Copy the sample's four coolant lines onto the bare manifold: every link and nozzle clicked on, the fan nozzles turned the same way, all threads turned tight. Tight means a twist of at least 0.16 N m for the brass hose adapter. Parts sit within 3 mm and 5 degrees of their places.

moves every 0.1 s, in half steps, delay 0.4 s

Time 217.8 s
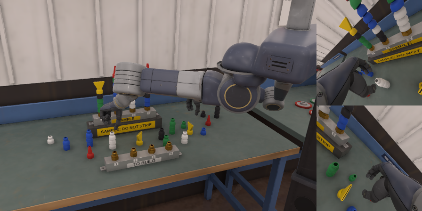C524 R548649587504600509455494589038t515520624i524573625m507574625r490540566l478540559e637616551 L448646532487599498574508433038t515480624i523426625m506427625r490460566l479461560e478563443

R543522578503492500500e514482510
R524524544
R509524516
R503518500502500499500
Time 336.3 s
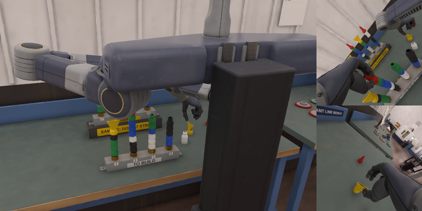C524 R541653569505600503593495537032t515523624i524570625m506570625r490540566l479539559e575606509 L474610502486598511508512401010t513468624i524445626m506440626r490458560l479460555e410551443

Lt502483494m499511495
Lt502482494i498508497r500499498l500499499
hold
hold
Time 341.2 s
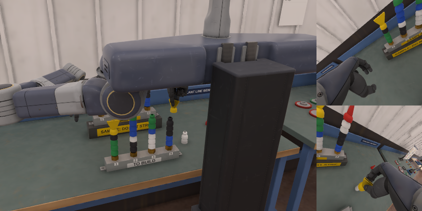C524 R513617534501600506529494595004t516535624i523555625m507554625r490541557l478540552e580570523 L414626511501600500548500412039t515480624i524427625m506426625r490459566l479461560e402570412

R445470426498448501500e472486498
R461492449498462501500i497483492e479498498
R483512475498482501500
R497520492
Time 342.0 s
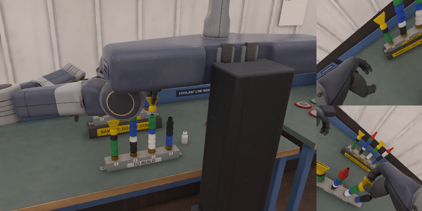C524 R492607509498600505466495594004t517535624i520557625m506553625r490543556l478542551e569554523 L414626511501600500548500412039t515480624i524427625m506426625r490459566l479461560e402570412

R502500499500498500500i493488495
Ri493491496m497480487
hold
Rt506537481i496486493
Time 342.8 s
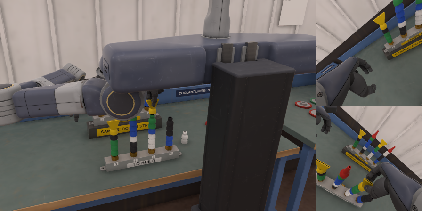C524 R493608509498600504465495593004t515535624i523555625m507554625r490543556l478542551e570555523 L414626511501600500548500412039t515480624i524427625m506426625r490459566l479461560e402570412

hold
L504498499
Rt503536481i496485493
hold
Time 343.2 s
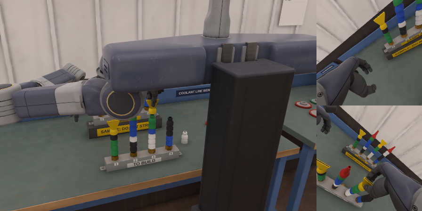C524 R492608509498600504465495593004t516535624i524556625m506554625r490543556l478542551e570555523 L414626511501600500548500412039t515480624i524427625m506426625r490459566l479461560e402570412

hold
R504500499498490501500
R506500501497478502500
R504502502497480502500
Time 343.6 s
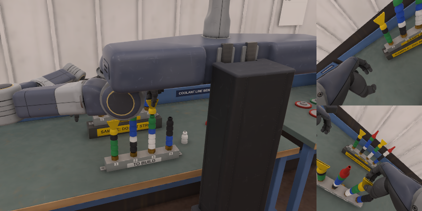C524 R493608509498600504465495593004t516535624i525555625m506554625r490543556l478542551e570555523 L414626511501600500548500412039t515480624i524427625m506426625r490459566l479461560e402570412

R503504500497486502500
R502508499
R502512499500498500500
R502514499 L500498497
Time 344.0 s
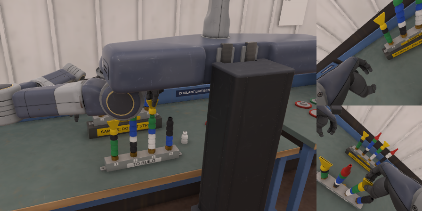C524 R493608510497600502455497589004t515535624i525555625m506554625r490543556l478542551e575556523 L414626511501600500548500412039t515480624i524427625m506426625r490459566l479461560e402570412

R503516498e500502500
R505516497
R507518495
R507524495499500498500
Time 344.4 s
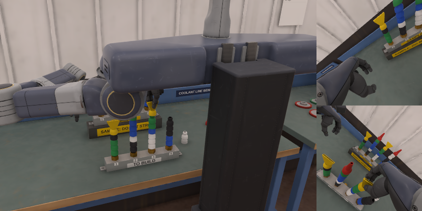C524 R493611510497600501452497588004t515535624i525555625m506554625r490543556l478542551e577558523 L414626511501600500548500412039t515480624i524427625m506426625r490459566l479461560e402570412

R507530495
R509536496t505537481i495484492m498481489
R509536496
R509536496
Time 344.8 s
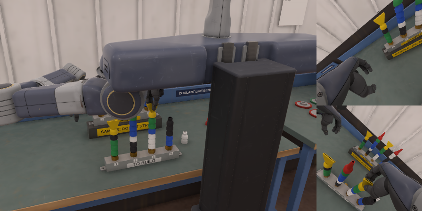C524 R493613509496600502452496588004t515535624i525555625m506554625r490543556l478542551e577559523 L414625511501600500548500412039t515480624i524427625m506426625r490459566l479461560e402570412

R508534494
R507524495
R505514497
R503506498
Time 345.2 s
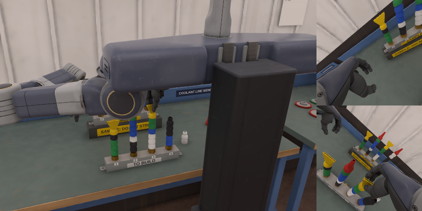C524 R493614509495600503452495588004t516535624i527555624m507554625r490543556l478542551e577560523 L414625510501600500548500412039t515480624i524427625m506426625r490459566l479461560e402570412

R503500498e500490500
R505500497e503492500
hold
hold
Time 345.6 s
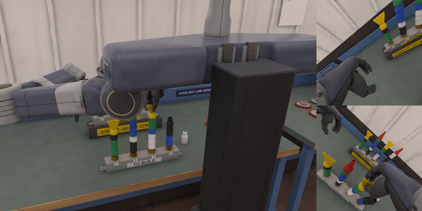C524 R493613509496600501452497588004t516535624i527555624m507554625r490543556l478542551e576559523 L414626511501600500548500412039t515480624i524427625m506426625r490459566l479461560e402570412

hold
R503500498
hold
R503496498
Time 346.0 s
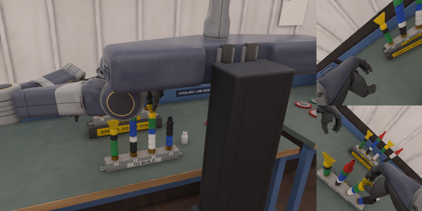C524 R493613509497600501452497588004t516535624i527555624m507554625r490543556l478542551e576558523 L414626511501600500548500412039t515480624i524427625m506426625r490459566l479461560e402570412

R503494498
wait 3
R502496499
R502492499
hold
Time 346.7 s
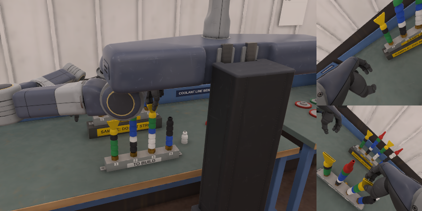C524 R493613509497600501452497588004t516535624i527555624m507555625r490543556l478542551e576558523 L414626511501600500548500412039t515480624i524427625m506426625r490459566l479461560e402570412

hold
hold
R503502498
R503506498
R503508498
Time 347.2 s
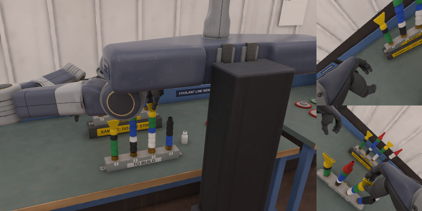C524 R493612509497600501452497588004t516535624i527555624m507555625r490543556l478542551e576558523 L414626511501600500548500412039t515480624i524427625m506426625r490459566l479461560e402570412

R503506498
hold
hold
Rt502520493i496492497m499490495
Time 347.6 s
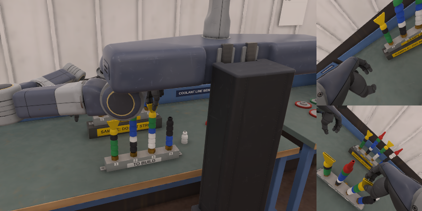C524 R493613509497600501452497588004t516535624i527555624m507555625r490543556l478542551e576558523 L414626511501600500548500412039t515480624i524427625m506426625r490459566l479461560e402570412

Rt500501500i500499500m500499500
Rt500499500i500502500m500501500
Rt500498500i501503500m500503500
Rt500497499i501504499m500504499
Rt500493500i501508500m500510500r500499502l500499501
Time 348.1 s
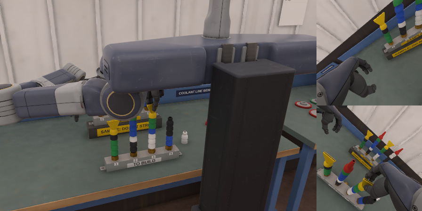C524 R493613509497600501452497588006t516534624i526555625m507555625r490543556l478542551e576558523 L414626511501600500548500412039t515480624i524427625m506426625r490459566l479461560e402570412

Rt500486500i500515501m499517500r500498506l501498505
Rt499490500i498513501m499514500r500498506l500499503
Ri497509501r500498504l501498506
Ri497503500m500502500r500500504
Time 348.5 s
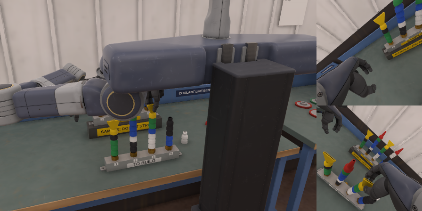C524 R493613509497600501452498588014t516530624i528559624m507560625r490542556l478542551e576559523 L414626511501600500548500412039t515480624i524427625m506426625r490459566l479461560e402570412

Rr500500504
hold
Rr500500502l500500501
hold
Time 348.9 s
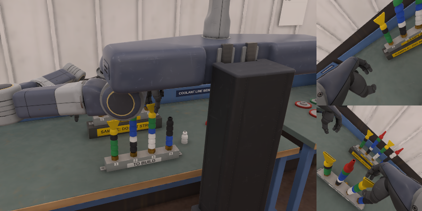C524 R493613509497600501452497588038t515520624i525573625m506573625r490540562l478539557e576559523 L414626511501600500548500412039t515480624i524427625m506426625r490459566l479461560e402570412

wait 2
R502486499
R502460499
R515444507500502500500e515470497
R534444520500504500500e541470496
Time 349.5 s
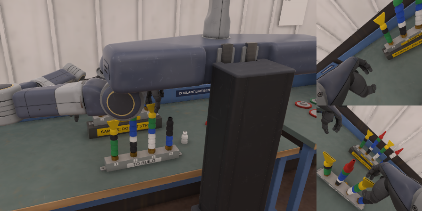C524 R493613509497600501452497588038t515520624i524573625m506573625r490540566l478539559e576559523 L414626511501600500548500412039t515480624i524427625m506426625r490459566l479461560e402570412

R559464539500508500500e573484493
R585490558499512498500e600502486
R599508567499512498500e618514476
R603516569500514500500e615522465
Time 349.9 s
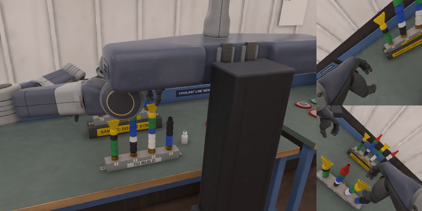C524 R496603511497600501453497588038t515520624i524573625m506573625r490540566l478539559e581553523 L414626511501600500548500412039t515480624i524427625m506426625r490459566l479461560e402570412

R601518571500514500500e608520456
R600518569499514498500e601518449
R600520569499514498500e590520444
R598522570500514497500e578522445
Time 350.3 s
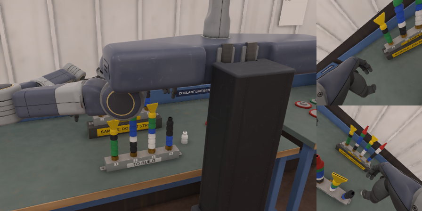C524 R516603526497600501462498592038t515520624i524573625m506573625r490540566l478539559e605555517 L414626511501600500548500412039t515480624i524427625m506426625r490459566l479461560e402570412

R598522570502514499500e564520445
R597522569500514500500e554518448
R599524567499514498500e541516454
R599524567500514497500e533518460
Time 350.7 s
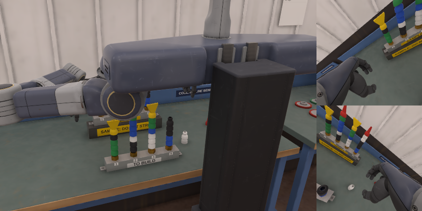C524 R538608541499600500472499596038t515520624i524573625m506573625r490540566l478539559e625560505 L414625511501600500548500412039t515480624i524427625m506426625r490459566l479461560e402570412

R597524569502514499500e528520463
R596526567500514500500e519516475
R589530560500512500500e512514482
R573530551502510499500
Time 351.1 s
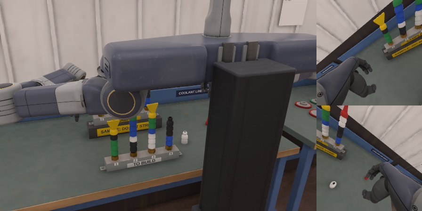C524 R560613557499600500482500598038t515520624i524573625m506573625r490540566l478539559e635564494 L414625511501600500548500412039t515480624i524427625m506426625r490459566l479461560e402570412

R553528536502508499500
R526528516
R511518505502502499500
R503512500
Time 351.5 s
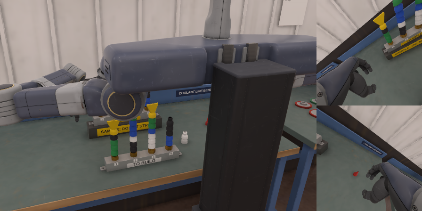C524 R579620571500600500491500600038t515520624i524573625m506573625r490540566l478539559e639567489 L414625511500600500548500412039t515480624i524427625m506426625r490459566l479461560e402570412

R502506499
hold
hold
hold
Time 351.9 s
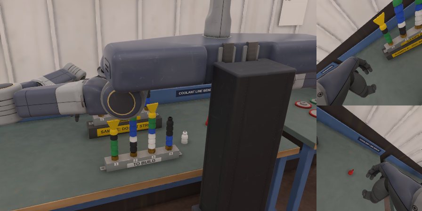C524 R583625573500600500493500600038t515520624i524573625m506573625r490540566l478539559e639571488 L414626511501600500548500412039t515480624i524427625m506426625r490459566l479461560e402570412

hold
hold
R498498497 L498500497
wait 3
L502472499
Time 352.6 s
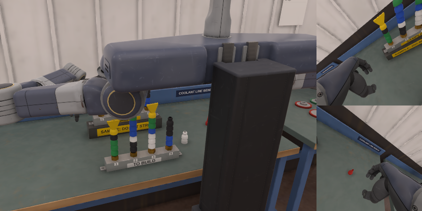C524 R583625573500600500493500600038t515520624i524573625m506573625r490540566l478539559e639571488 L414626511500600500548500412039t515480624i524427625m506426625r490459566l479461560e402570412

L502442499
L503418498
Re498500504 L502400496e498446504
L503384498e501434509
L506376498e504434509
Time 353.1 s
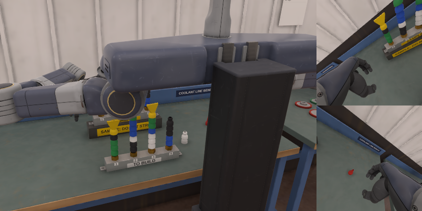C524 R583625573500600500493500600038t515520624i524573625m506573625r490540566l478539559e639571488 L414622511500600500548500412039t515480624i524427625m506426625r490459566l479461560e402567412

L512372496e507446520
L519372496e503480532
L537378496501500502500e502506555
L555394495e507508576
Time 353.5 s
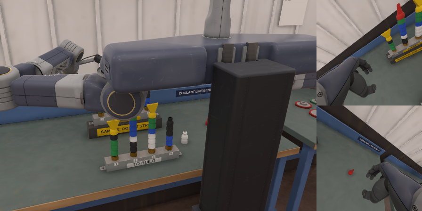C524 R583625573500600500493500600038t515520624i524573625m506573625r490540566l478539559e639571488 L414599511500600500548500412039t515480624i524427625m506426625r490459566l479461560e402554413

L584426494500500503500e513498581
L609462494e518496581
L621500495500500503500e521494575
L622528500501500504500e525488570
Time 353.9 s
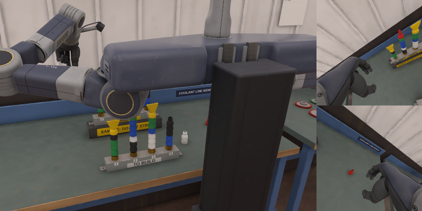C524 R583625573500600500493500600038t515520624i524573625m506573625r490540566l478539559e639571488 L421571510499600501548501412039t515480624i524427625m506426625r490459566l479461560e404552423

L618548505e532476566
L615558510501502502500e537468562
L610564513501502502500e543466565
L603568518501500502500e554482577
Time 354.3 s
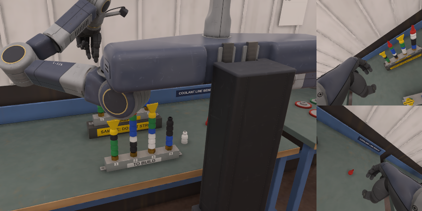C524 R583625573500600500493500600038t515520624i524573625m506573625r490540566l478539559e639570488 L444566510497600501548502412039t515480624i524427625m506426625r490459566l479461560e408550439

L601570525501500502500e564504587
L600574530501500502500e569518588
L595576534501500502500e578524582
L593576538501502502500e582532574
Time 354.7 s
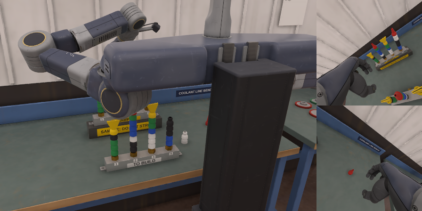C524 R583625573500600500493500600038t515520624i524573625m506573625r490540566l478539559e639571488 L469579512494600501547504412039t515480624i524427625m506426625r490459566l479461560e418544454

L589576543501502502500e586538567
L586578545502500503500e588542558
L582580547e591544549
L579582550501500502500e591546539
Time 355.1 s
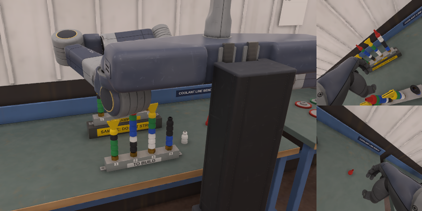C524 R583625573500600500493500600038t515520624i524573625m506573625r490540566l478539559e639571488 L491596520492600501547505412039t515480624i524427625m506426625r490459566l479461560e435548473

L576584552501502502500e590556530
L574586553501502502500e593566520
L568590552e594562512
L559594546503500500500e590556503
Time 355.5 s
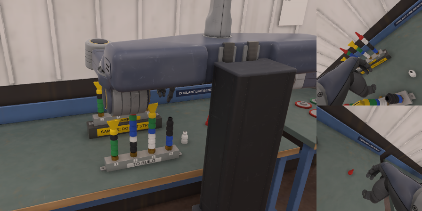C524 R583625573500600500493500600038t515520624i524573625m506573625r490540566l478539559e639570488 L511614530490599502547506412039t515480624i524427625m506426625r490459566l479461560e456558484

L543592533e573552495
L525582522
L509560509
L498538501500500500500
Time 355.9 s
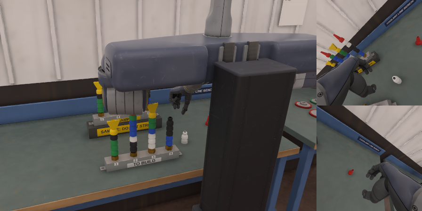C524 R583625573500600500493500600038t515520624i524573625m506573625r490540566l478539559e639570488 L527634542488599502546507412039t515480624i524427625m506426625r490459566l479461560e477571487

L496520498
L499510498
L499506498
hold
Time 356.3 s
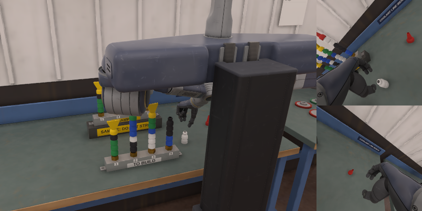C524 R583625573500600500493500600038t515520624i524573625m506573625r490540566l478539559e639570488 L532650546487599502546508412039t515480624i524427625m506426625r490459566l479461560e484579485

hold
hold
hold
hold
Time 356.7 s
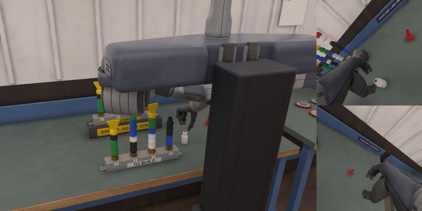C524 R583625573500600500493500600038t515520624i524573625m506573625r490540566l478539559e639570488 L532653547487599502546508412039t515480624i524427625m506426625r490459566l479461560e485580485

hold
L498498497
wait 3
L498514494t500496500i500505500m500505500
L497528492502502499500
L495536493t500496500i500505500m500505500
L495536496t500496500i500505500m500505500
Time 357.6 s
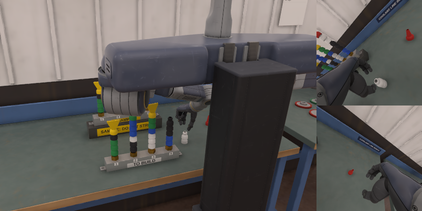C524 R583625573500600500493500600038t515520624i524573625m506573625r490540566l478539559e639570488 L532653547487599502546508412039t515480624i524427625m506426625r490459566l479461560e485580485

L498528497i500505500m500505500
L500516497t500497500i500505500m500505500
Lt500496500i500506500m500505500e510498500
Lt500496500i500505500m500505500
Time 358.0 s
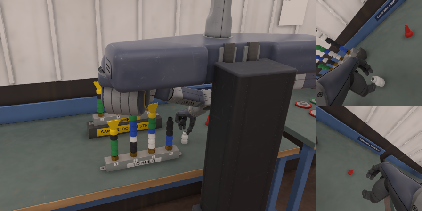C524 R583625573500600500493500600038t515520624i524573625m506573625r490540566l478539559e639570488 L531660546488599503545508411029t515476624i524432625m506432626r490459566l479461560e485584483

Lt500496500i500506500m500505500
Lt500496500i500506500m500506500
Lt500501500i500501500m500506500
Lt501496499i499503499m500502499
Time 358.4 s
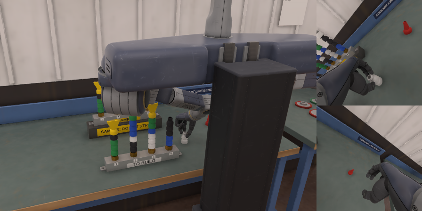C524 R583625573500600500493500600038t515520624i524573625m506573625r490540566l478539559e639570488 L532663546488599503545509411018t515472624i524439626m506438626r490459566l479461560e486584483

Lt502487497i498505498m500504497r500500498l500499498
Lt502480494i498509497m500506496r500500497l500500497
Lt501484496i499507498m500506497l501500497
L498496497i499508497m499508497r500500497l501500497
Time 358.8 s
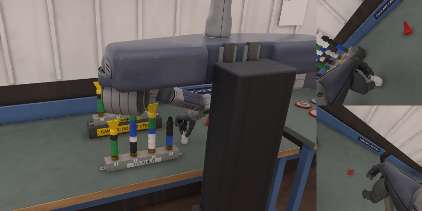C524 R583625573500600500493500600038t515520624i524573625m506573625r490540566l478539559e639570488 L532662546488599503545508411015t515473625i524442626m506443626r490459566l479461560e486584483

L498478497r500500497
L499452498t502486496i498508497l500500498
L498426497t503485495r500500497l500500498
L497406492500502500500e475450513
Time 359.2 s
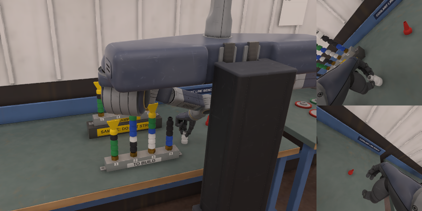C524 R583625573500600500493500600038t515520624i524573625m506573625r490540566l478539559e639570488 L532662546488599503545508411013t514470624i524442626m506441626r490460563l479461557e486584483

L490390483500508500500t503483495i498508497m500508496r500500497l500499498e455440512
R498498497 L480382468500518500500t502481494i498509497r499499497l500499498e436434511
L466388448498530501500t503479493i498510496m500509495e410436500
L454400432498540501500l500499499e391442488
